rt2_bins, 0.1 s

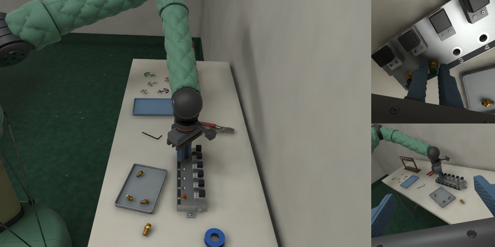R 648 -92 1227, -5 98 -19, 100 3 -9, 110. L 600 512 849, 0 0 -100, 2 -100 0, 16. Camera 1085 -32 1563, -52 58 -62, 72 69 5

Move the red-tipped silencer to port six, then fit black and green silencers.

0 128 128 128 128 128 128 0 128 128 128 129 127 168 219
